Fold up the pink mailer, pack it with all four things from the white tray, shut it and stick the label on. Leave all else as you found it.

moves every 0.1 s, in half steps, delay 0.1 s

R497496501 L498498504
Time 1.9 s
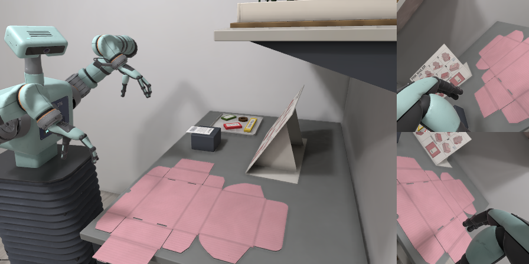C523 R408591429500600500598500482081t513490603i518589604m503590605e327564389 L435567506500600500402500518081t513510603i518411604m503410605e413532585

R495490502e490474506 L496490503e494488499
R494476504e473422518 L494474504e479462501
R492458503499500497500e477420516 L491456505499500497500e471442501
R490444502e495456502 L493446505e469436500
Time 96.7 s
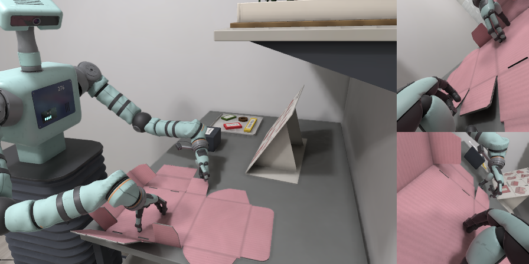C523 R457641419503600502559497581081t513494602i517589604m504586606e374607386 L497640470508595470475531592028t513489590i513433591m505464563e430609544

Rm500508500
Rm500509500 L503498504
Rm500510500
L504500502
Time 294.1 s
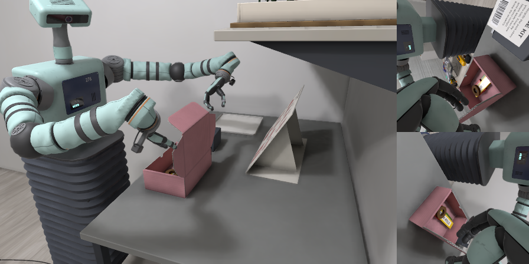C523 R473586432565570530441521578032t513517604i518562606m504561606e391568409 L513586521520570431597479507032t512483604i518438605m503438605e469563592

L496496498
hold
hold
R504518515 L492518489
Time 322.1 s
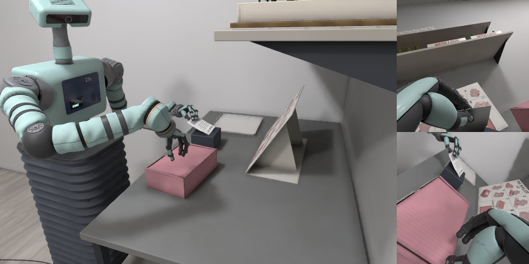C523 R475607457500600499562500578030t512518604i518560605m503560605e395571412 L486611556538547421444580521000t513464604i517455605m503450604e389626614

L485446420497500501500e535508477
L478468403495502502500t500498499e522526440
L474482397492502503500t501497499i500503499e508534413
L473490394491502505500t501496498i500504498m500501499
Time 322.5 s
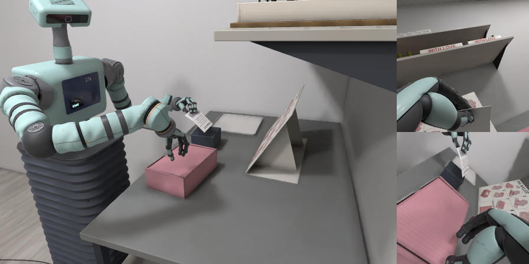C523 R475607457500600499562501578030t512518604i518560605m503560605e395571412 L484599540538546420444580519000t512464604i517455605m503450605e397628610

L473494394491504505500t501495498e501520419
L474498397491504505500i500505498e507510439
L473500400491502505500e509506444
L473502398492502503500e508506442
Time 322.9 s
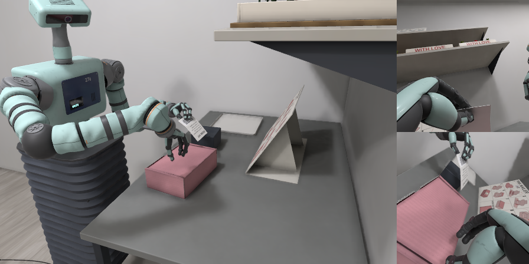C523 R475607457500600500562500578030t512518604i518560605m503560605e395571412 L479598516535541416441579515000t513464604i518455605m503450604e397632592

L474502397492504503500e506502436
L473502398493504505500e497498428
L473502398493502505500e495496427
L478500421494502504500e501496447
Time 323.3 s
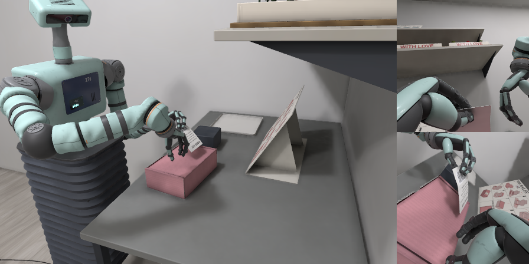C523 R475607457500600499562500578030t512518604i518560605m503560605e395571412 L474598493532537413439578511000t513464604i518456605m503450604e397633577

L488500465e504498478
Lt501496499i499504499e504500497
Lt500498500i499503499
hold
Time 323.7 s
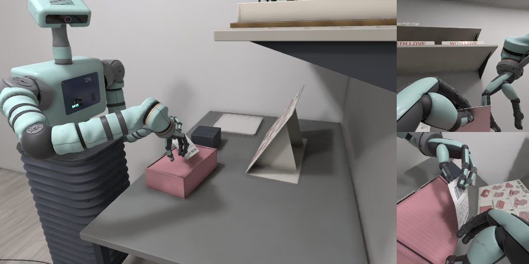C523 R475607457500600500562500578030t512518604i518560605m503560605e395571412 L471599482530535411438578509000t513464604i518455605m503450604e397633570

Lt501497499
Lt501498499i500502499
L501498503
Li500503499
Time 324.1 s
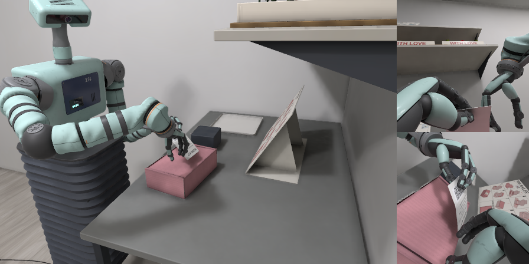C523 R475607457500600500562500578030t512518604i518560605m503560605e395571412 L471599482530535411438578509000t513464604i517455605m503450604e397633570

hold
hold
L496520500501496503500
L495540497501490507500e470500492
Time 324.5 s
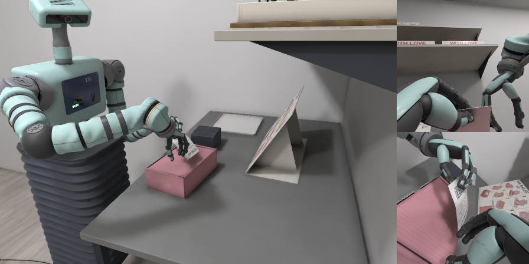C523 R475607457500600500562500578030t512518604i518560605m503560605e395571412 L472599482530535411438578509000t513464604i517455605m503450604e397633571

L496534498e481500498
R499498506 L496522500e498500508
R510508525 L490520506498500499500e503502521
R520518545 L486526511497500496500e499504530
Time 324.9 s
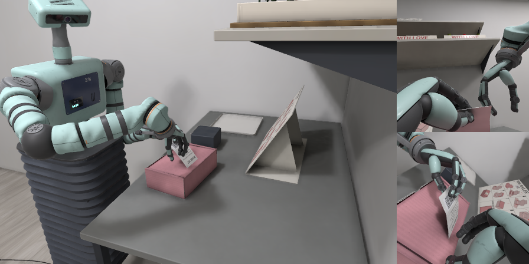C523 R475607457500600500562500578030t512518604i518560605m503560605e395571413 L471606482533536413435576507000t513464604i517455605m503450604e393633571

R525522554500502500500 L482528514498500495500
R526522557 L483528512496500494500
R524522556 L487532509496500494500
R522522551501502498500 L488530507497500496500
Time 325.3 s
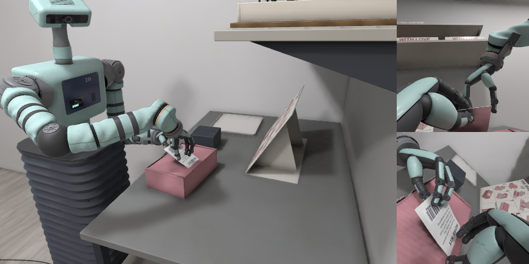C523 R480612468499600500563501578030t512518604i518560605m503560605e401573419 L468613484535533412438578505000t513464604i517455605m503450604e391633577

R511530532 L493518505499500497500
R501538512
R497536501
R496528500
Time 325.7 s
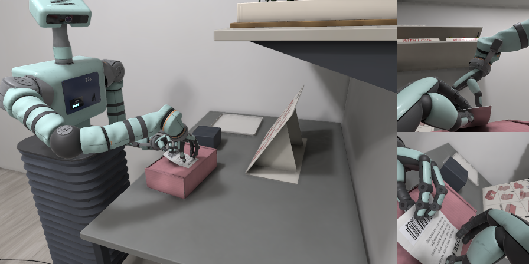C523 R484619475500600500564500577030t512518604i518560605m503560605e405578425 L467617485535531412440580504000t513464604i517455605m503450604e391633580

R496518498
Rm500501501
Rt501500501i500501500
hold
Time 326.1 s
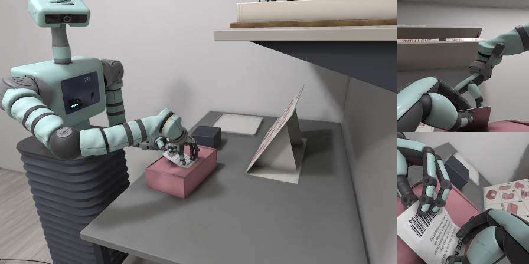C523 R483621475501600500564499577029t512518604i518560605m503560605e405579425 L466617485535531412440580504000t512465604i517455605m503450604e391633579

Ri499501500m500502501
hold
L501496498
Ri500501500 L502496496
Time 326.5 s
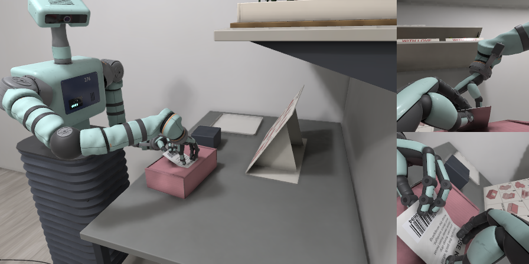C523 R483621475500600500563500577029t512518604i517560605m503560605e405579425 L466617485535531412440580504000t513465604i517455605m503450604e391633579

hold
hold
R498514499i500501501m500503502
R498512499 Lt500499500i500501500
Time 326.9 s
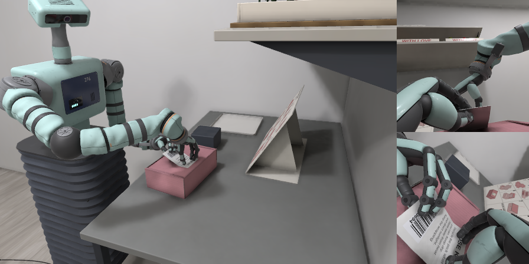C523 R483621475500600500564500577029t512518604i517560605m503560605e405579425 L466617485535531412440580504000t512464604i517455605m503450604e391633579

R499510497t502500501i500502501 L497498501t500501500i500499500m500499500
Rt502500500 L492498507t500502500i500499500m500498500
L488496512t500502500i500498500m500497500
Rm500504501 L480494519t502502500i500497500m500497500
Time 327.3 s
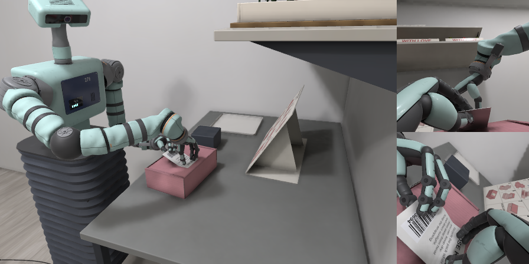C523 R484621475500600500563500577029t513518605i518560606m504560605e405579425 L466617485535532412439580504001t511466604i517455605m503449604e391633580

Ri500502500 L478490527t503507500i500492500m500494500
Rt498500500 L481488531t505511500i500491500m500493501
Rt496500500 L488490521t506511500m500496501
Rt495499500i500501500 Lt506508499i500496500m500499500
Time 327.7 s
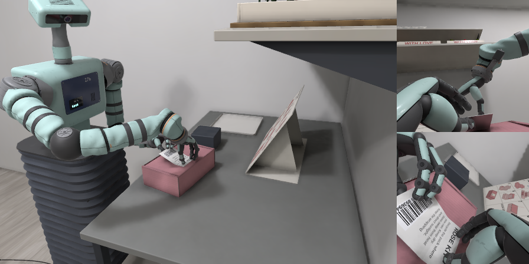C523 R483621475500600501563499577030t517519604i518561606m504562605e405579425 L462616489536532412440580504016t509474604i517448605m503443605e387633584

Rt494499500m499501501 Lt506506499m500502500
Rt493499500
Lt506502500
Rt493500500i499500500
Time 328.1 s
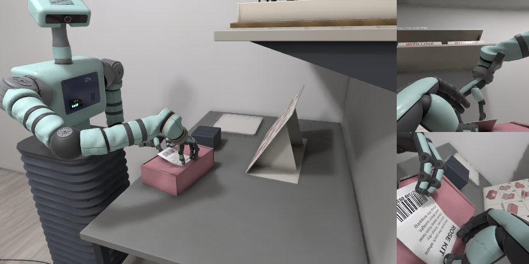C523 R483621475500600501563499577031t515518604i518561605m504561605e405579425 L462616490536531412440580504025t511481603i518444605m503443605e387633584

Lt506500501
R493504501498506499500t494500500 L499498502506500510500
R484492510500514500500m500501501 L503498499516500523500t500498501
R477488516500512500500 L506498496519500529500t497497500
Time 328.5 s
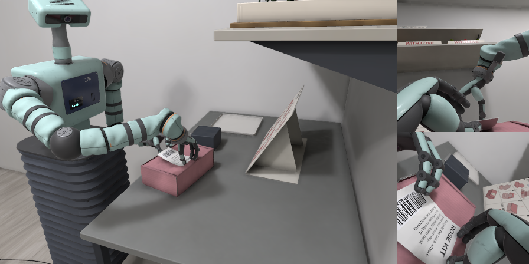C523 R483621476501600500565500576030t510518604i517561605m503562606e404579425 L462616491535534413437578505025t517482604i518444605m503444605e386633584

R474492517500506500500t502500500m500499500 L504498495521500530500t496497500e500498467
R480508515t504500500i501499500m500498499 L504496497523500531500e519500474
R489522508 L505496498522500533500e533500478
R496522503 L501500503516500523500e528502492
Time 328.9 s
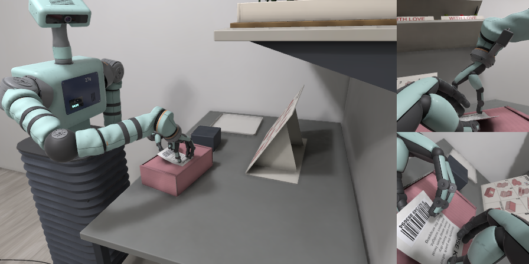C523 R479621478501600500569499572031t510518604i517561605m503561606e402579422 L463617489524554419421560516022t513479604i518444605m503444605e385633577

Rt502500500 L495502506e514502509
Rt503501500 L489500510e500502518
Rm501501500 L483498512e494500522
R497520501499500502500t504501501m501501501 L487498509e495502515
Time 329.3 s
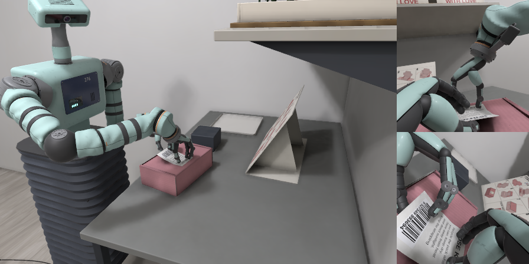C523 R479621479501600500569499572030t511517604i518560605m503560605e402579422 L462617491518561423416550520022t513478604i518444605m503444605e389633578

Rt504500501 L494498504e499502506
Rt503506500i500497500m500499500
Rt503512498i499493499m500497500
Rt503514497i499491498m500496499
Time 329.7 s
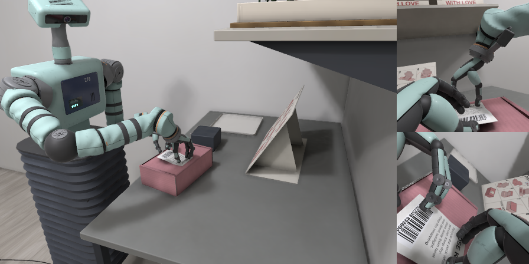C523 R479621479501600500570500572030t511517604i518560605m504560605e402579423 L460617492518561423416550520022t513478604i518444605m503444605e388633580

Rt503512498i500493499m500497500
Rt501503500i500496500m500500501
Rt500497501i500500501m500503501 L499498502
Rt500495501i500502501m500504501
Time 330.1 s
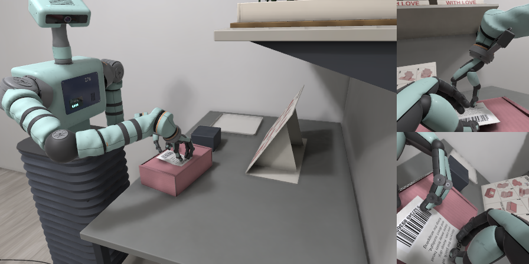C523 R479621480501600501570499572015t513528602i517556604m504555604e402580423 L460617492518561423416550520022t513478604i518444605m503444605e388633580

R495518496t500494502 L500498500
Rt500493502i501503501m500504501
hold
R495512497t499492502 L498494508
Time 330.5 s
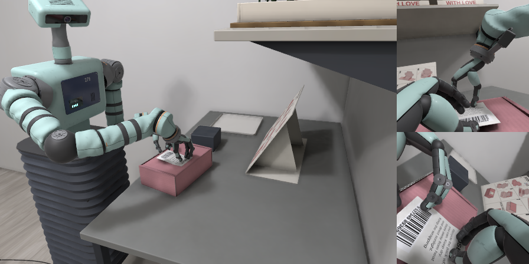C523 R479621479501600501570498572016t513528603i517557604m504557604e402580422 L460617492518561423416550520022t513478604i518444605m503444605e388633581

R485496499496496503500i500503501 L492482534e512498544
R475484506 L493470561e533494578
R467484518500496500500 L509460578e548488590
R465498523500498500500t500497500i500502500 L528458585e552482581
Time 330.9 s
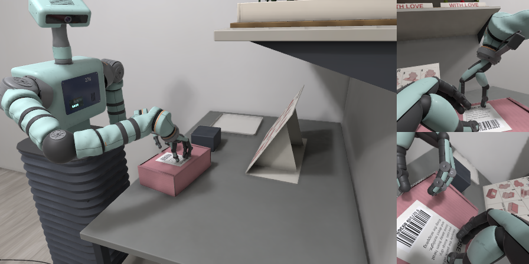C523 R476620479500600500569500573025t512521604i517559605m504560605e401578421 L459614499518561423416550520022t513478604i518444605m503444605e391633590

R476516517m500501500 L539456581e554478573
R489522508 L544456570e556474564
R496514500 L547458558e555470555
R496510500m500501501 L541464544e548472543
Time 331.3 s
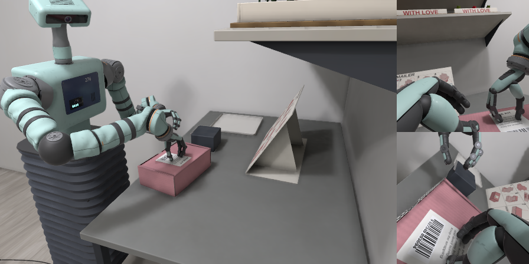C523 R471621483501600500568500573029t511519604i517560605m504560605e399580420 L467605517518561423416550520022t513478604i518444605m503444605e403628607

R493498501t502498501 L522480524
R487488505i501500501 L506492505
R479488512 L498496499
R474498517
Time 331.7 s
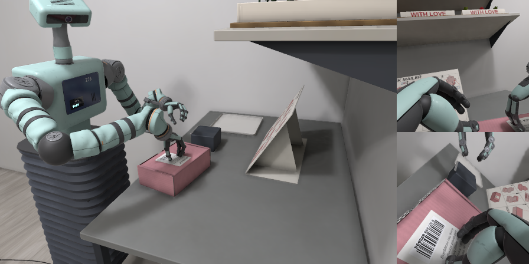C523 R470621483500600500568500573031t513518605i518561605m504561605e399579419 L473600523518561423416550520022t513478604i518444605m503444605e409624613

R481514511t500501500
R491520505
R495516502
R496512500
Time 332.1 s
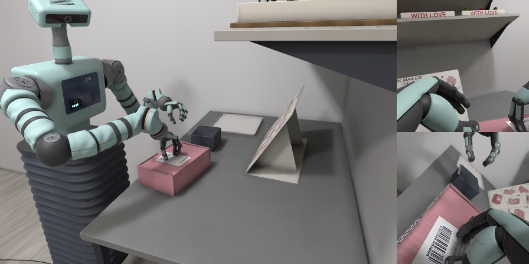C523 R467621486501600500568499573031t512517605i518560606m503561605e398580419 L472600523518561423416550520022t513478604i518444605m503444605e409624613

R492498503i500500499
R485488508
R474488517
R468498520
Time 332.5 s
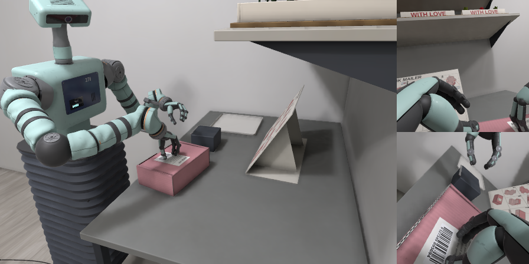C523 R465621487500600500568500573030t513518605i518560605m504561605e398580418 L473600523518561423416550520022t513478604i518444605m503444605e409624613

R476514513i500500501
R488520506
R496516500
hold
